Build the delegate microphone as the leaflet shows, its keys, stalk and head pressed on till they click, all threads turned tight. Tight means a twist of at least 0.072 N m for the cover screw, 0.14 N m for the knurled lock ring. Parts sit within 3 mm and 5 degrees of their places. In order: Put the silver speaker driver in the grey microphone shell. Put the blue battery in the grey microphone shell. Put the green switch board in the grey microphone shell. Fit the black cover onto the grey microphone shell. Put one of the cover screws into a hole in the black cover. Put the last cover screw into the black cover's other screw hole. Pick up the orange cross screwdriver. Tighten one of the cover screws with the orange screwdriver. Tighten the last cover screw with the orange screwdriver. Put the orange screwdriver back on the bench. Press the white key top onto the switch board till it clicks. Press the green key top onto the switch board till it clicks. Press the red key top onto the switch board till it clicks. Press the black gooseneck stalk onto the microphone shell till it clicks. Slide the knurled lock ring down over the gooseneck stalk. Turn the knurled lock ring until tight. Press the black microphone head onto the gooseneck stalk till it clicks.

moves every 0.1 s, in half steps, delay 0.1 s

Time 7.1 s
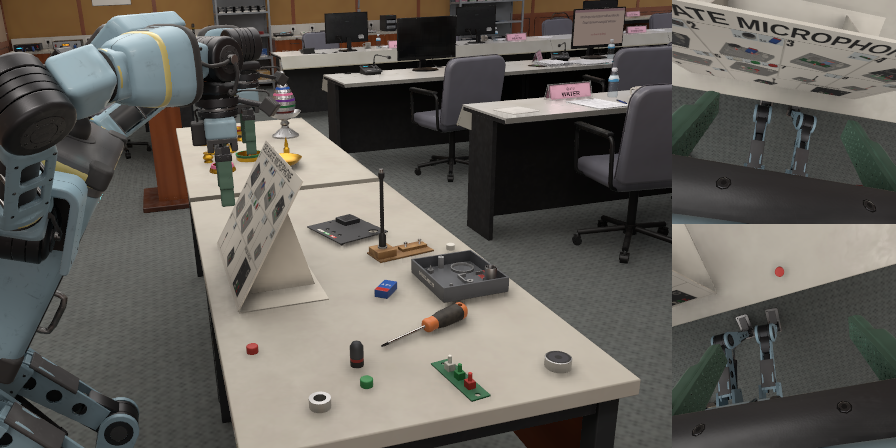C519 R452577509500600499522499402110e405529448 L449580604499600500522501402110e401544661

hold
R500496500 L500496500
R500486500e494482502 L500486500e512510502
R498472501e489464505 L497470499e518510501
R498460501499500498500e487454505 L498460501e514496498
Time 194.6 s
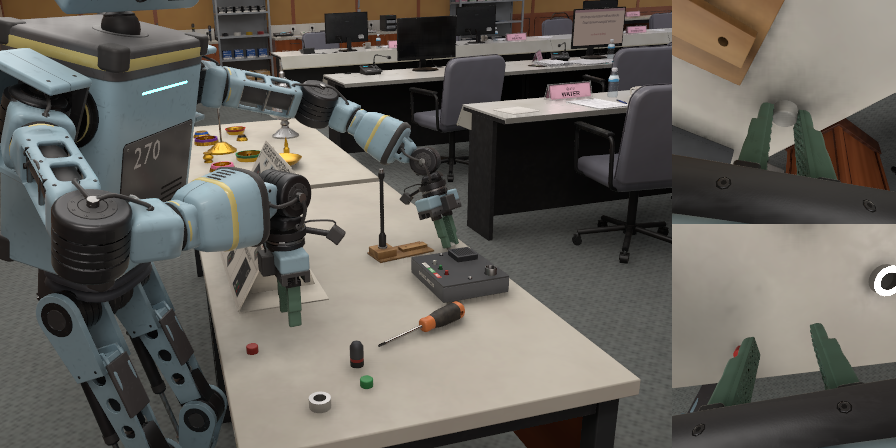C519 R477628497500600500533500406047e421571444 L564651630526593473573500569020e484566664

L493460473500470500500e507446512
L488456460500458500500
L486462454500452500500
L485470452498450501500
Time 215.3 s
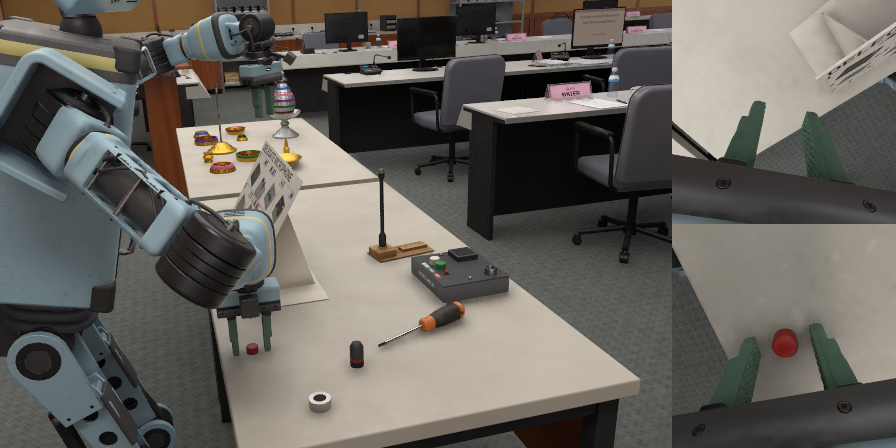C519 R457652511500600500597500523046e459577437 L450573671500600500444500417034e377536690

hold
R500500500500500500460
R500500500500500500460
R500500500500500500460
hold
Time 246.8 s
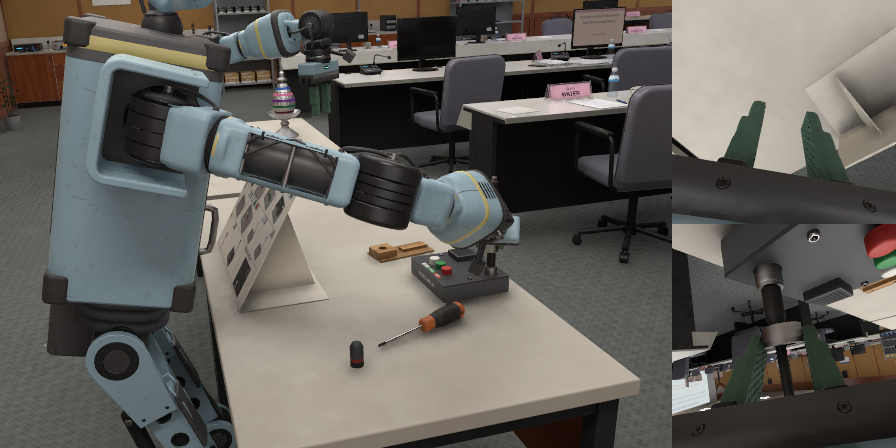C519 R575626570519557580403500523034e516568473 L486573669500600500444500417034e413536688

R502510499
R502522499
R502538499
R504544498
R502542499
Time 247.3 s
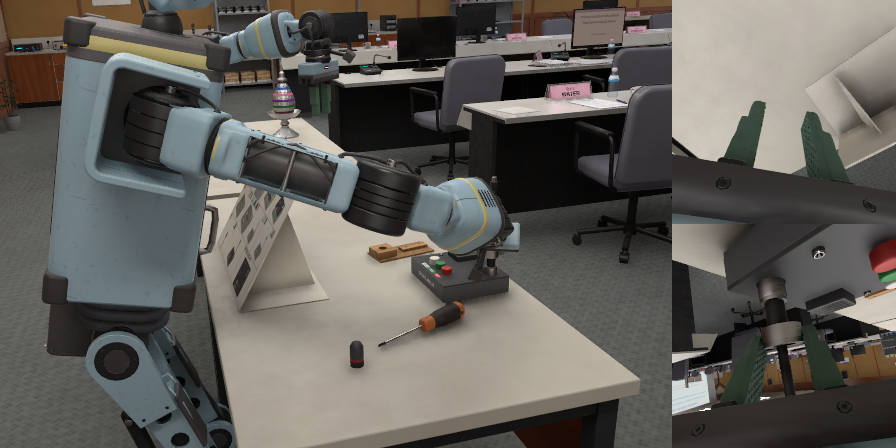C519 R576630570519557580403500523034e515571475 L486574669500600500444500417034e413536688

R500532500
R502518499
R500512500
hold
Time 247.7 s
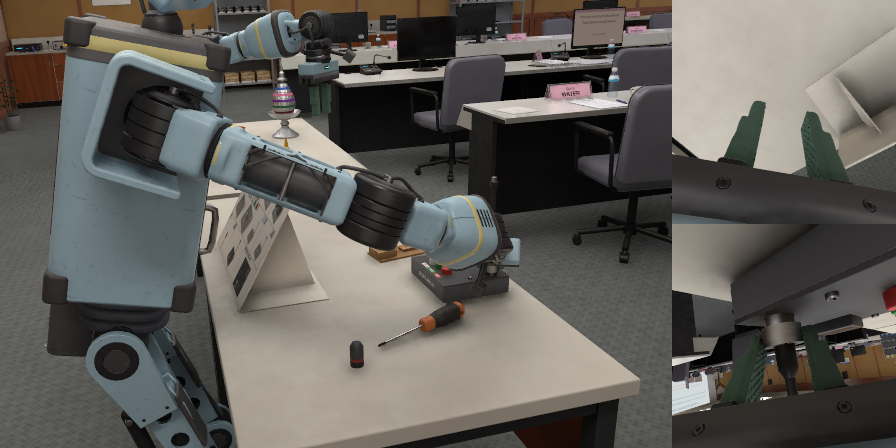C519 R576637570519557580403500523034e513577478 L486573669500600500444500417034e413536688

R499508498498500501500
hold
hold
R500508500498500501512
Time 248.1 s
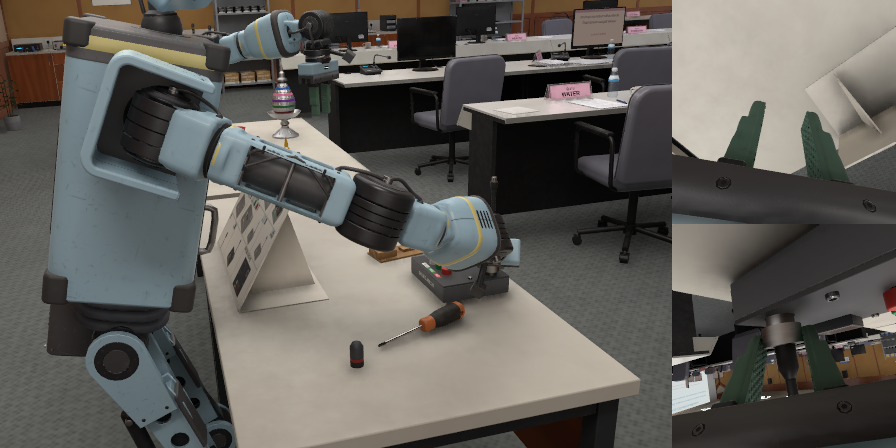C519 R576637570519556580403500523034e513577478 L486574669500600500444500417034e413536688

hold
hold
hold
R499498498
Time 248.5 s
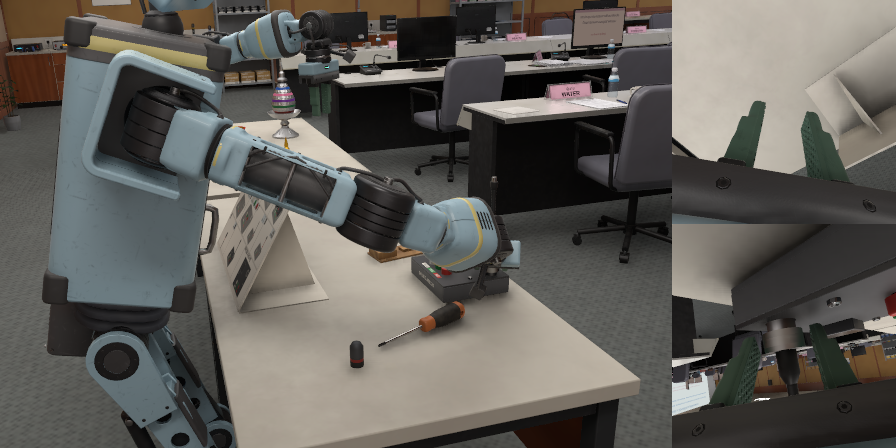C519 R576638570519557580403500523046e513577478 L487573669500600500444500417034e413536688

R497492493
R496480484
R492468475498498501500
R485462469496490500500e509458459
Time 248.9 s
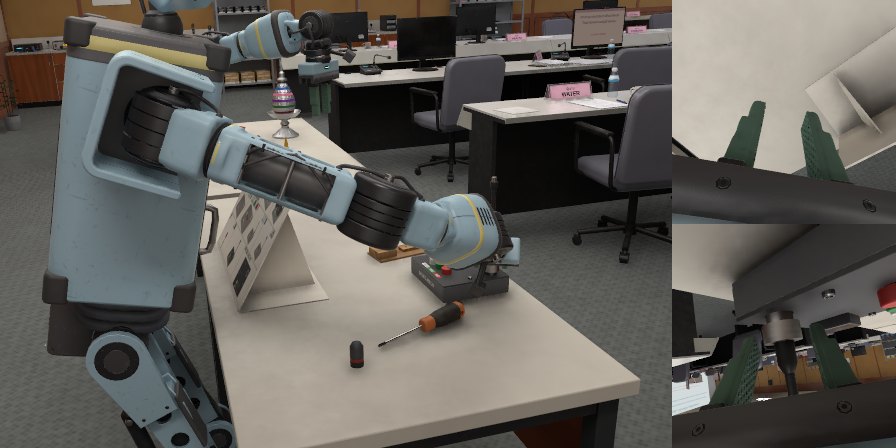C519 R575635568519557580403500523046e513576475 L486573669500600500444500417034e413536688

R470470469486474502500e511456474
R455484473477456503500e512462497
R443494478468440502500
R438502480464430497500
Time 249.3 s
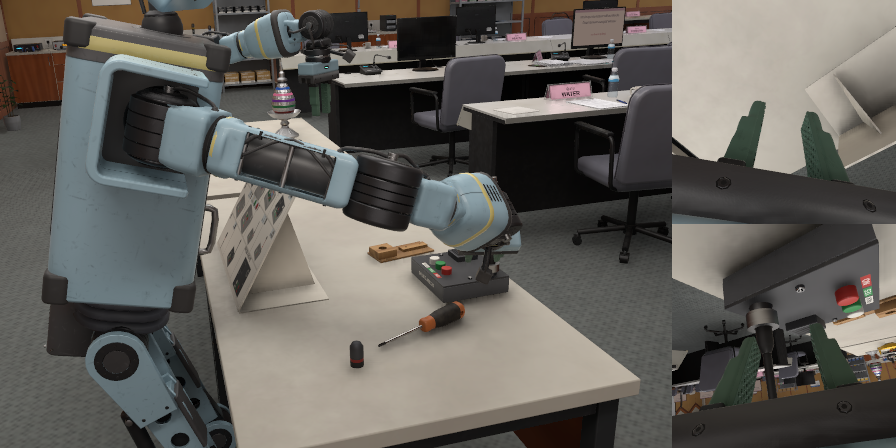C519 R568630561501567574400501500046e515567470 L486573669500600500444500417034e413536688

R437504478462428492500
R438506475462426487500
R440504475465426482500
R443504476468426479500e508460531
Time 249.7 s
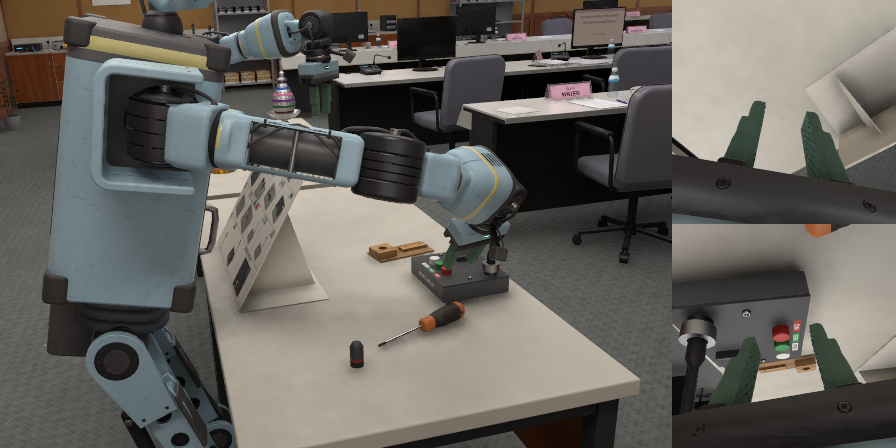C519 R555631556474585546414501449046e518560477 L486573669500600500444500417034e413536688

R446502474471426475500e506456521
R451500475475428471500e505458513
R457502479479428470500e504460505
R472500483484428466500e502462506
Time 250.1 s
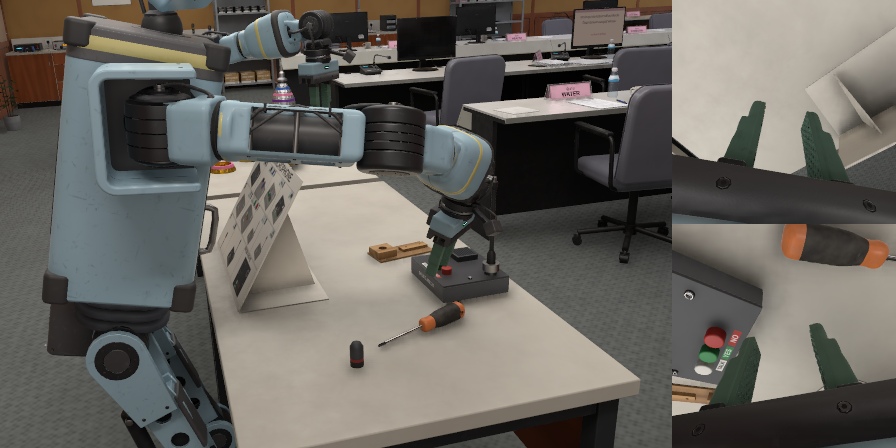C519 R544631550477596513453501412046e519552481 L486573669500600500444500417034e413536688

R497502493490428465500e502470510
R527496504496430463500
R545502510498430464500
R557496518505430464500
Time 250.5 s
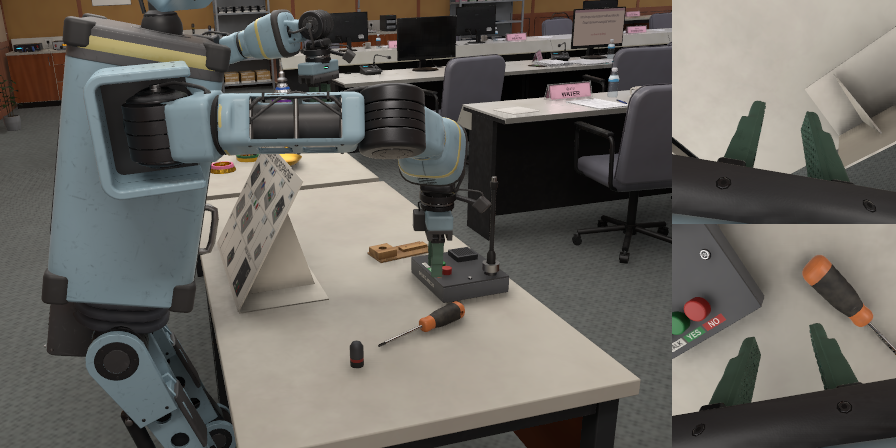C519 R545632550501600501505501400046e520545483 L486574669500600500444500417034e413536688

R560496521509430464500e499494492
R558498522514430464500e498498479
R557496522520428468500e498508468
R553496524523430471500e497518460
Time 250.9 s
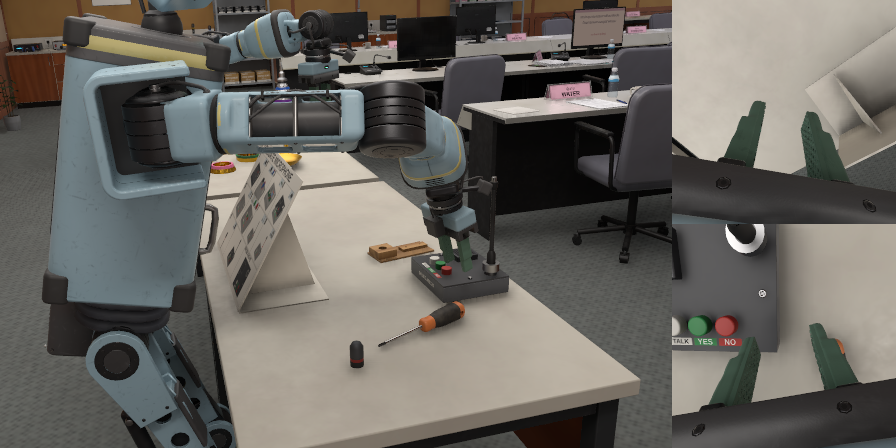C519 R558631554523596516555500416046e520544482 L486573669500600500444500417034e413536688

R548494522524438475500e497524465
R540496518522446480500
R535496516522452485500
R529496518521456489500
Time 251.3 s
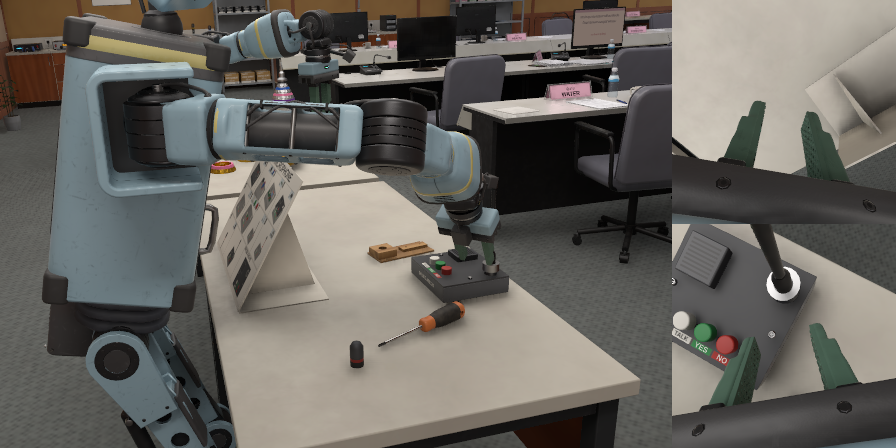C519 R567630559525587542586500448046e519549475 L486573669501600500444500417034e413536688

R528496517520458490500e488566487
R526496515520458490500e486576497
R519500510517466493500e485568506
R514498507514474497500e490546513
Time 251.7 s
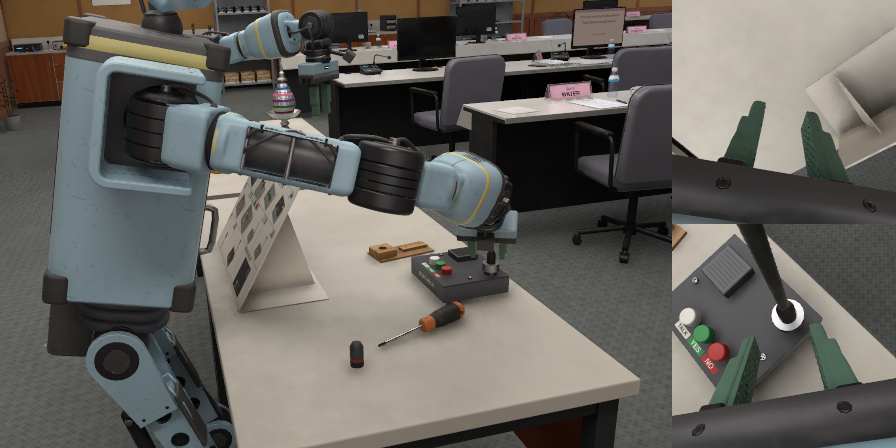C519 R573629562514578561597501477046e517563473 L486574669500600500444500417034e413536688

R507498506507484497500
hold
hold
hold
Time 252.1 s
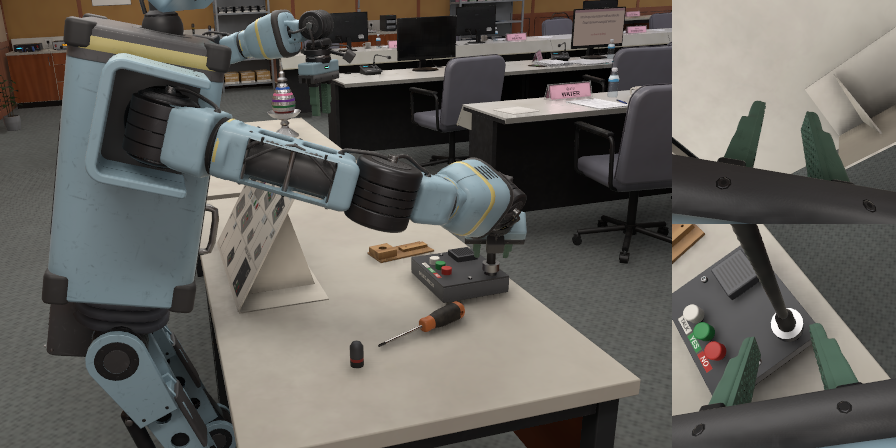C519 R574628563509575566599500486046e516569475 L486573669500600500444500417034e413536688

R502508506500500500504
R505516513
R505526524
R507530527
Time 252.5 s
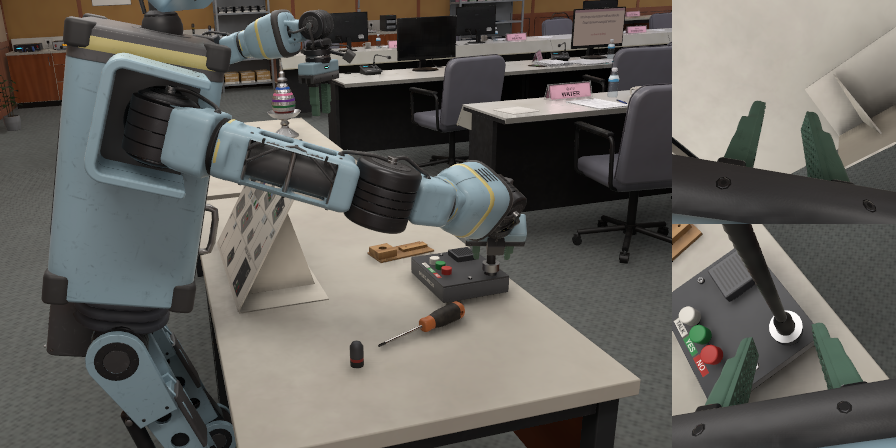C519 R575631565509575566599500486050e515570477 L486573669500600500444500417034e413536688

R504530526
R505524522
R504518516
R502510510
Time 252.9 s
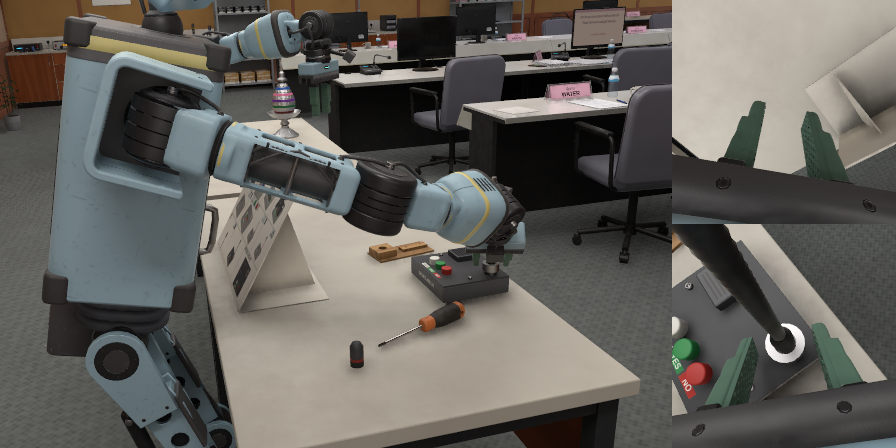C519 R576637570509574566599500486050e515574485 L486573669500600500444500417034e413536688

R502504504
R500502500
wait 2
R500500500500500500460
R500500500500500500460
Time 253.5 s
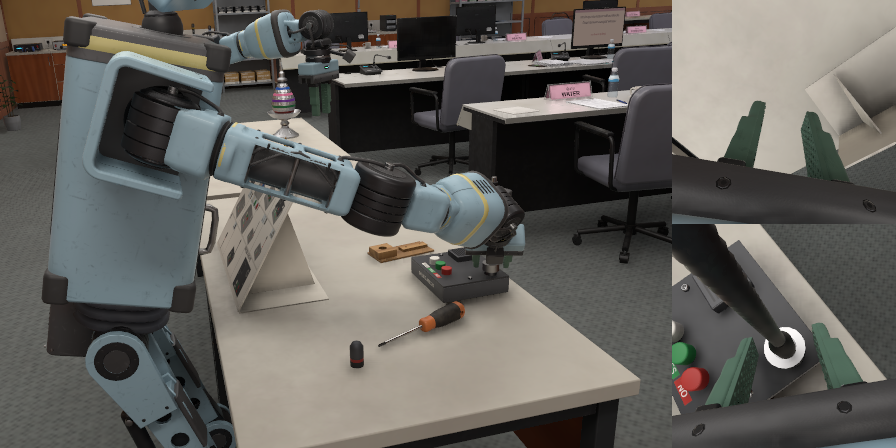C519 R576638571509574566599500486050e514574487 L486573669500600500444500417034e413536688

R500500500500500500460
R500500500500500500464
R502500499500504500500
R503500501500522500500
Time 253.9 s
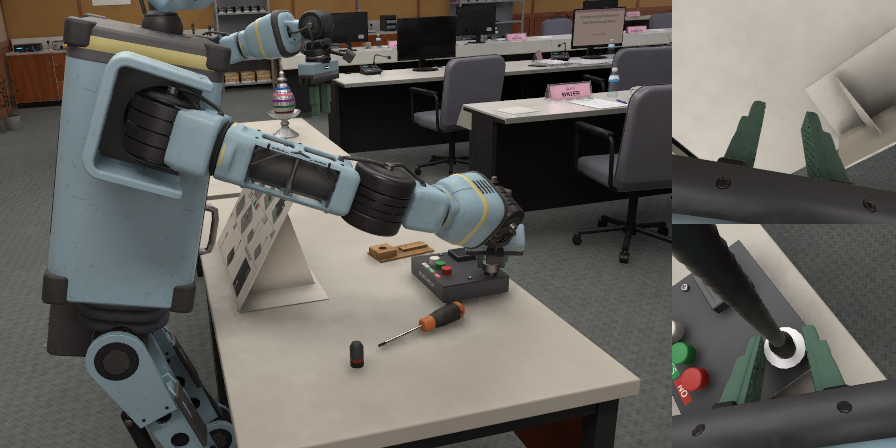C519 R576638571509574566599500486034e514574487 L486573669500600500444500417034e413536688

R504500500500538500500
R504500500502540499500e512462476
R504500500502536499500
R502500499500532500500
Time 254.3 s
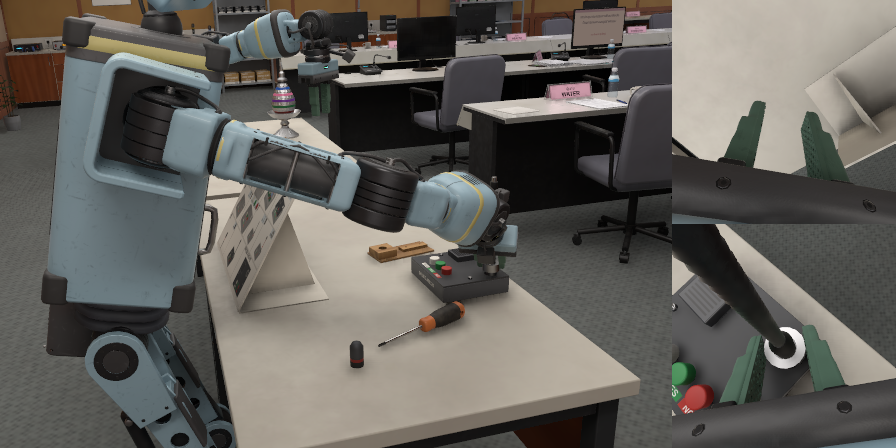C519 R577638571524574563594500465034e516570483 L486573669500600500444500417034e413536688

R502500499500532500500
R500500500501532502500e506480504
R500500500501532502500e499506498
R500500500501536502500
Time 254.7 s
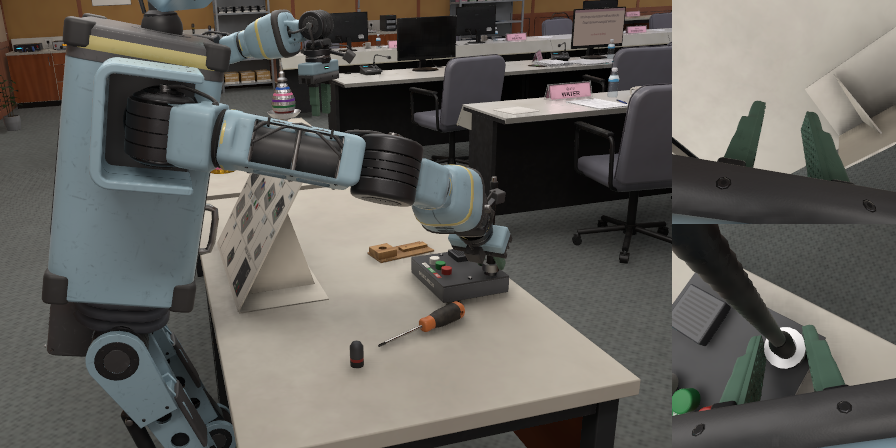C519 R577638571538574555582500443034e518563483 L486574669500600500444500417034e413536688

R500502500501544502500e491538504
R500502500501552502500e483554511
R500502500501556502500e481558523
R500502500501568502500
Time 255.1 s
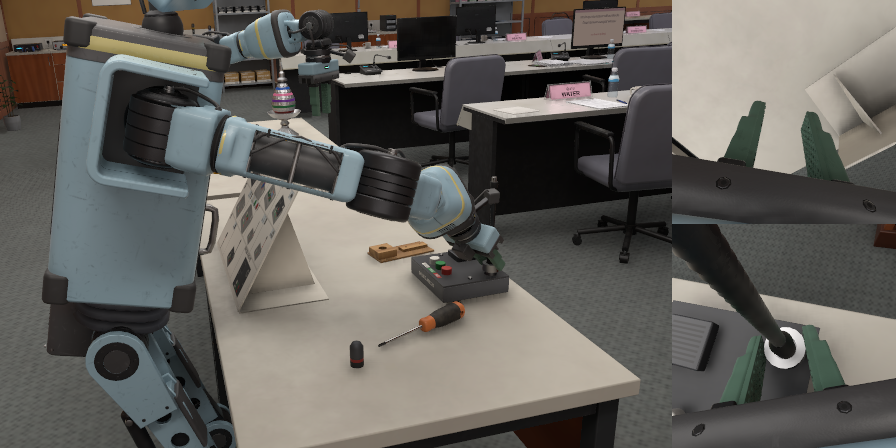C519 R578638570554574540560500420034e516570483 L486573669500600500444500417034e413536688

R501502497501588502500
R501502497503596501500
R499500498503588501500e473508614
R499500498503578501500
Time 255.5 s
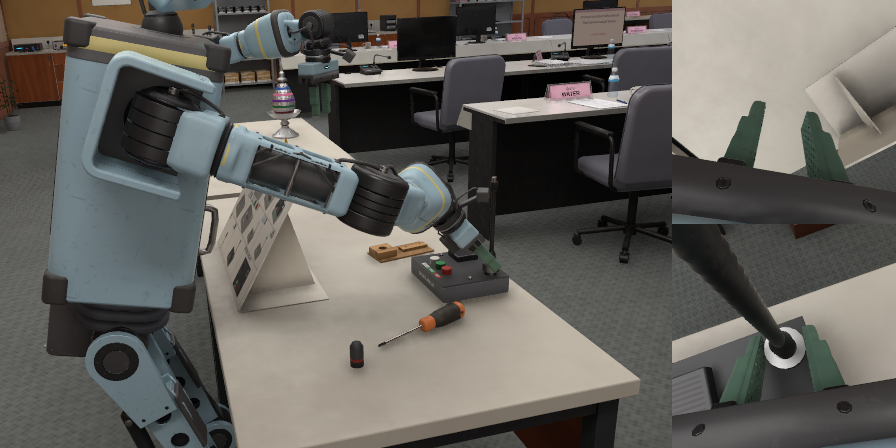C519 R578638569567574503505500400034e512578499 L486573669500600500444500417034e413536688

R497500499502564499500
R497500499502550499500
R498500501503530501500
R498500501503512501500
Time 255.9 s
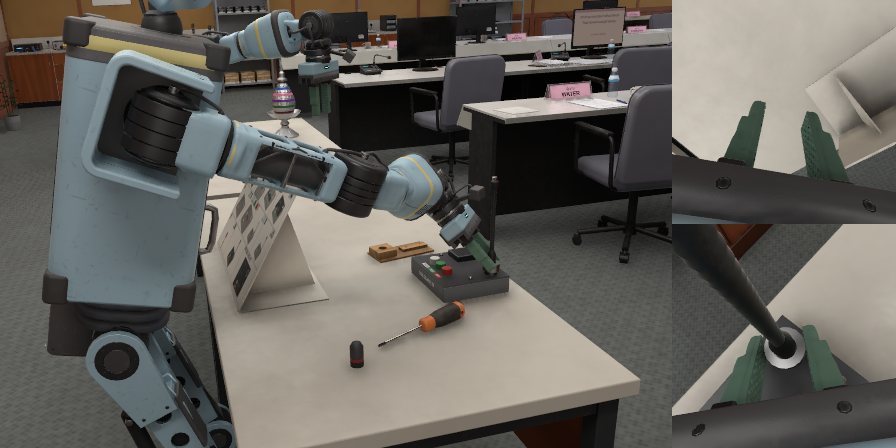C519 R578638568561574472458500409034e504577521 L486573669500600500444500417034e413536688

hold
hold
R498500501501502502514
hold
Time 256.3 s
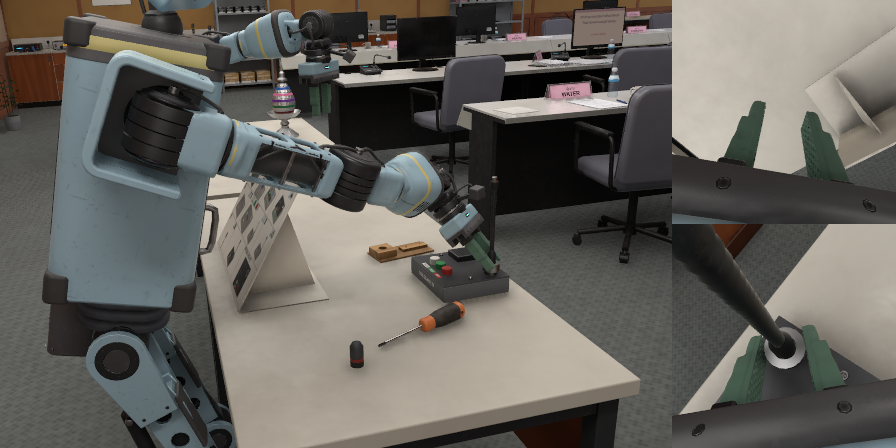C519 R578638568559574469453500412034e503576524 L487573669500600500444500417034e413536688

hold
hold
R500502500500498500500
R501502502500484500500
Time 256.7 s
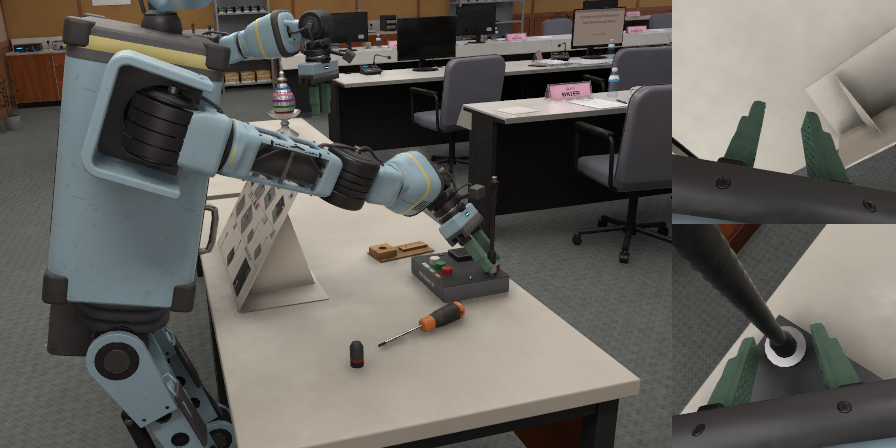C519 R578638568559575469453500412048e502576525 L486574669500600500444500417034e413536688

R501502502500466500500
R502502499500446500500e542510397
R501502502500428500500
R500502504500418500500
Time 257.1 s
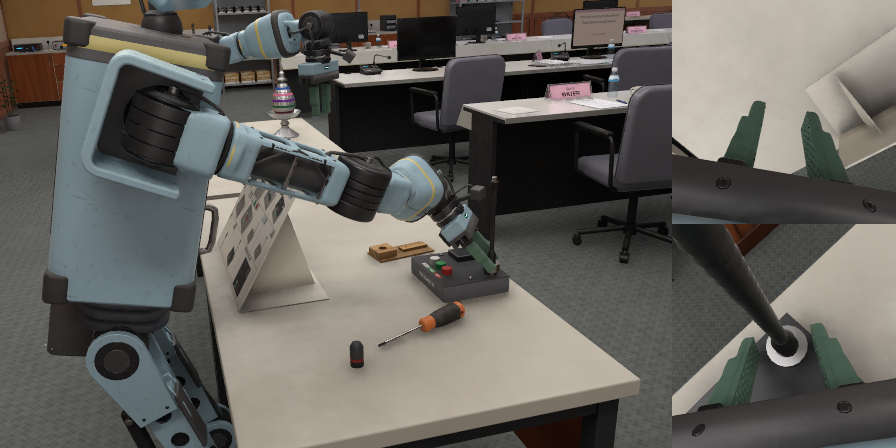C519 R578638569565574483475500403048e508578512 L486574669500600500444500417034e413536688

R499500507503410501500e525488386
R497500508501404502500
R498498505500412500500e517468424
R499500503502436499500
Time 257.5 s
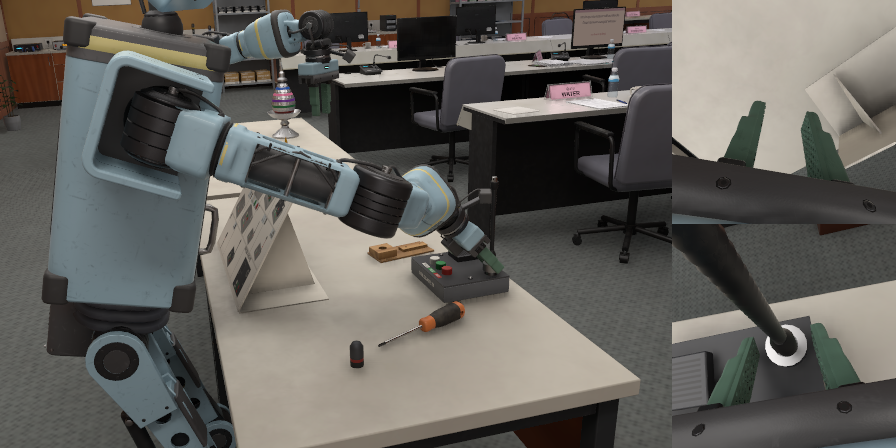C519 R578638570561575526538500408048e514576488 L486573669500600500444500417034e413536688

R501498502502454499500e508470477
R499498503500462500500
R501496502500464500500
R500504500501464502500
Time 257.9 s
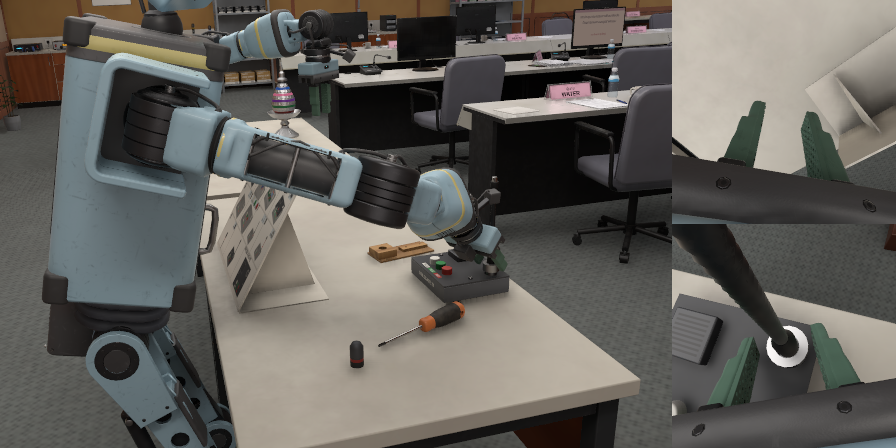C519 R577637571547574548571500430048e516570482 L486573669501600500444500417034e413536688

R502500499500464500500
R500498500499464498500
R499500503500464500500
R497500503500462500500
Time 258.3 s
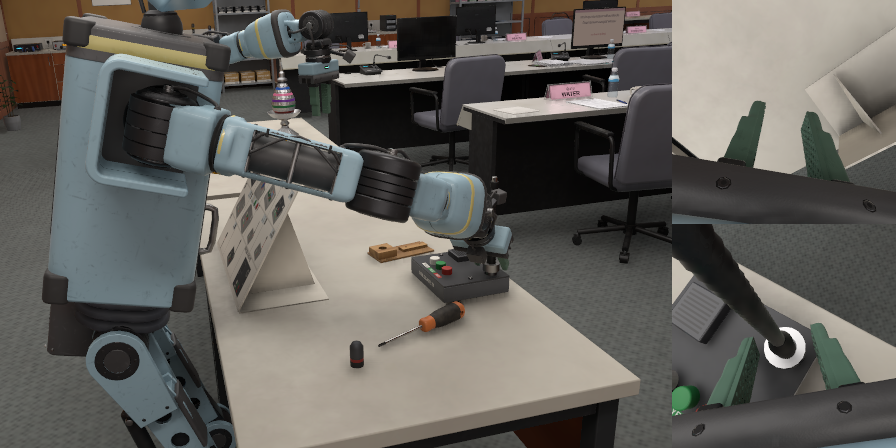C519 R577638571532574559587500451048e516569481 L486574669500600500444500417034e413536688

R496500502500462500500e487538516
R496500502500464500500
R496502500500464500500e489528537
R498500501499462498500
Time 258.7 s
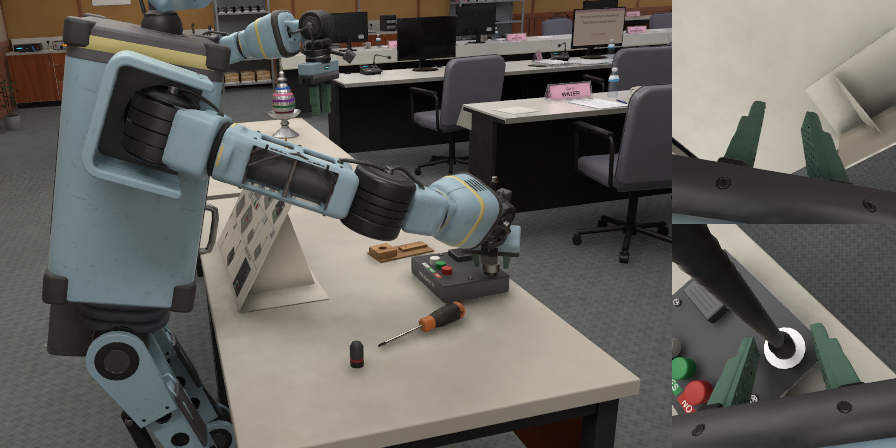C519 R576638571515574565597501476048e514576485 L486574669500600500444500417034e413536688

R497504499499460498500
R498500501499470498500
hold
hold
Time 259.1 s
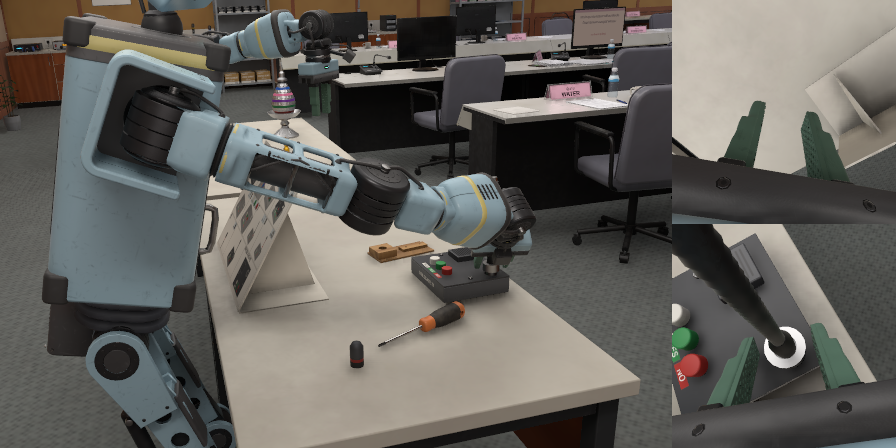C519 R576638571498574567600501502048e512576498 L486573669500600500444500417034e413536688

R502500499
hold
R501500502500500500460
R500500500500500500460
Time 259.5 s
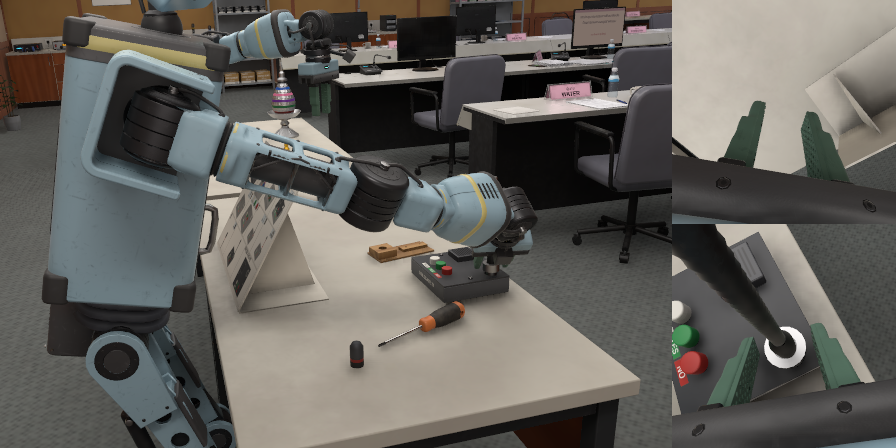C519 R576638571497574567600501503048e512576499 L486573669500600500444500417034e413536688

R500500500500500500460
R499500498500500500490
R499500498500500500490
R502500499500512500490
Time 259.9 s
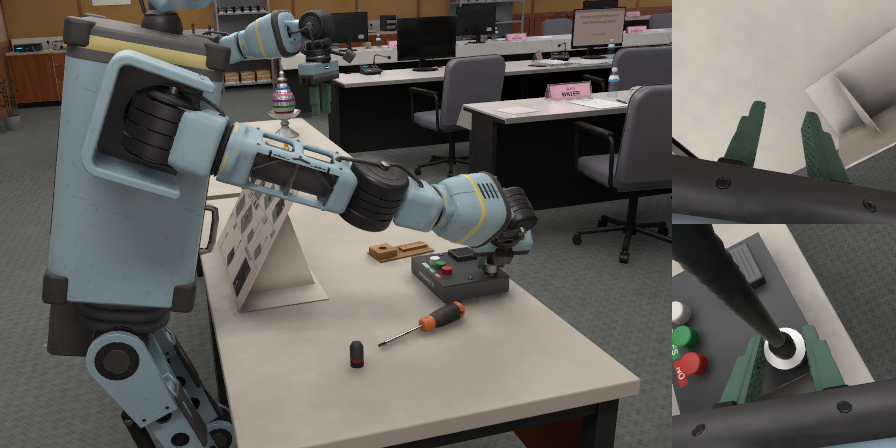C519 R576638571497574567600501503034e512576499 L486574669500600500444500417034e413536688

R502500499500528500500
R504500498500540500500
R504500498500542500500
R502500499500542500500
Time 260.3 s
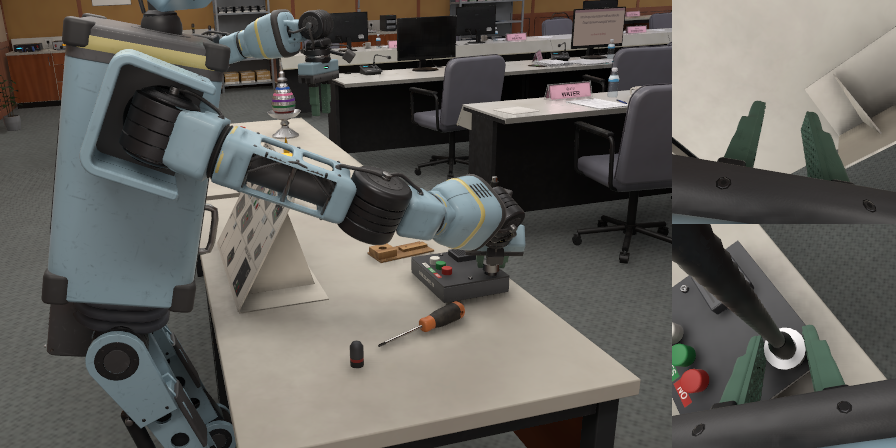C519 R576638571512574566598501482034e513578489 L486573669500600500444500417034e413536688

R502500499500544500500
R501500497502544499500
R500500500503542501500e500502483
R500500500501542502500e491522493
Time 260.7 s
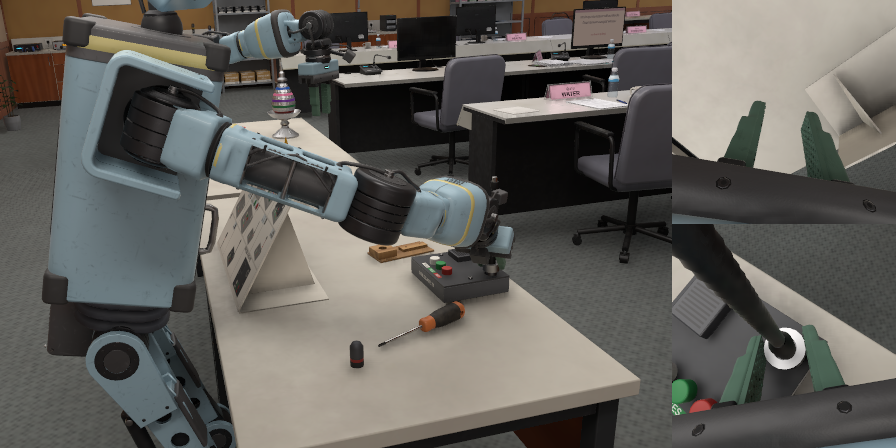C519 R577638571533574559587500451034e514575481 L486574669500600500444500417034e413536688

R498500501501544502500
R498500501501546502500
R500500500501556502500
R499500498501568502500
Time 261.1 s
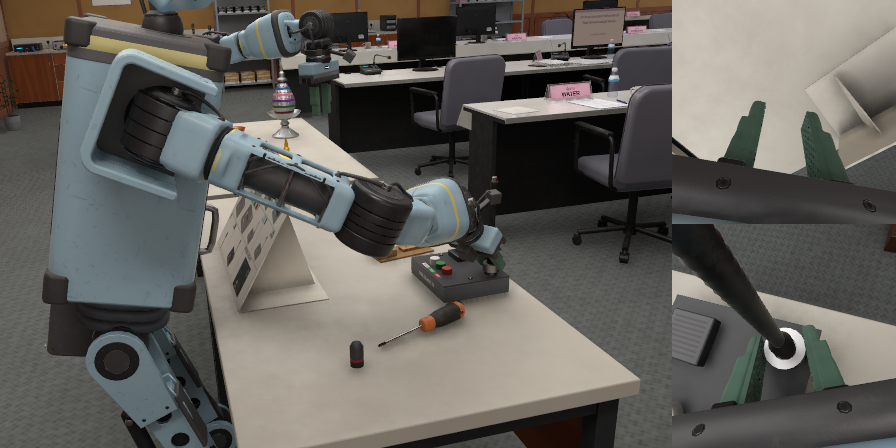C519 R578638570551574544565500424034e512580481 L487573669500600500444500417034e413536688

R499500498501576502500
R501500497501586502500e485516590
R501500497501592502500
R501500497501586502500
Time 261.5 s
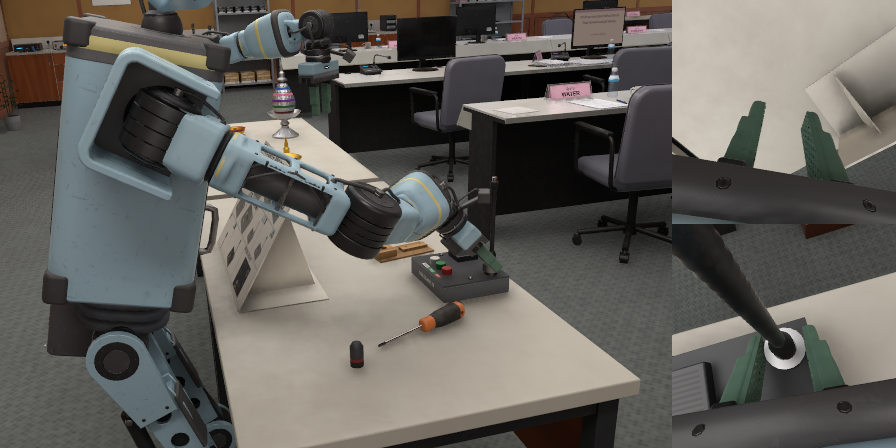C519 R578638569567574508511500401034e509585493 L486573669500600500444500417034e413536688

R501500497503576501500
R499500498502562499500
R500498500500546500500
R500498500500528500500
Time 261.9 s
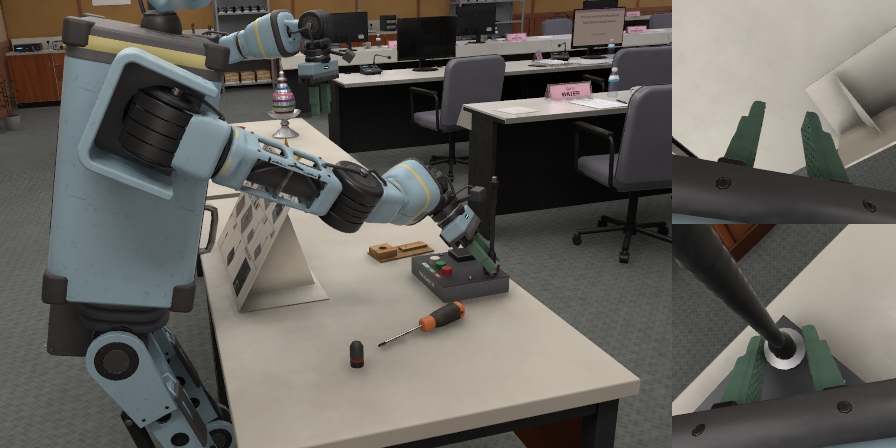C519 R578638568562574474461500408034e503583517 L486573669500600500444500417034e413536688

hold
hold
hold
hold
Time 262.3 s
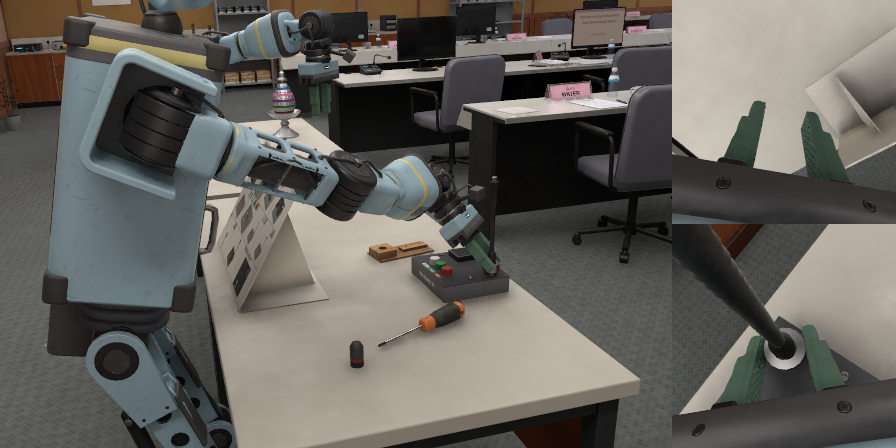C519 R578638568560574469453500412034e500580525 L486573669500600500444500417034e413536688

R501498502500500500514
hold
hold
hold
R498502501501490502500
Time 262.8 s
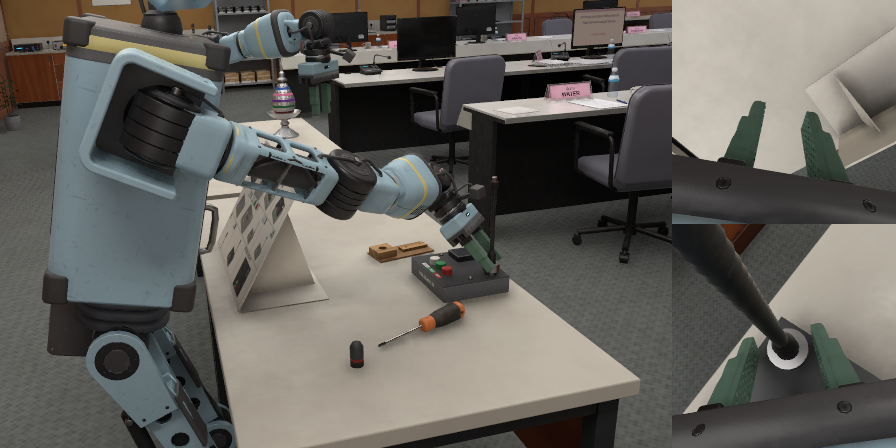C519 R578638568560574469453501412048e500579525 L486573669500600500444500417034e413536688

R501502502501472502500
R501502502500454500500e532526407
R502500504500436500500
R500502504500422500500
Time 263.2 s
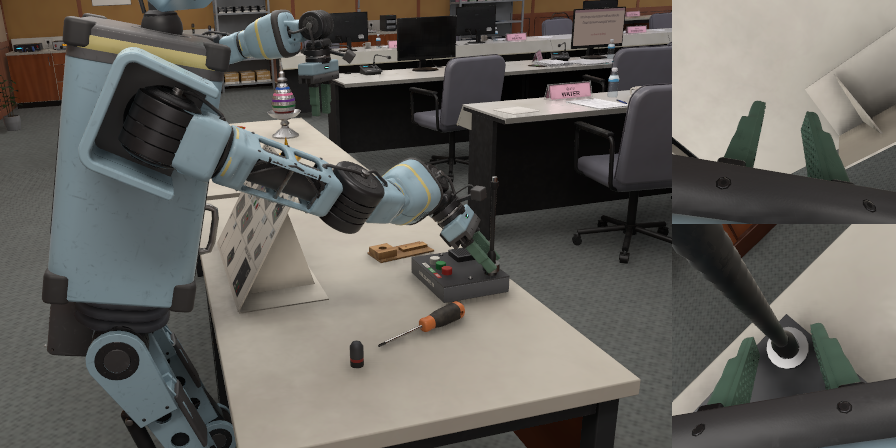C519 R578638569564574481471501404048e504583514 L486574669500600500444500417034e413536688

R498500505500414500500
R498500505500410500500e519490393
R499500507500408500500
R498498505502422499500
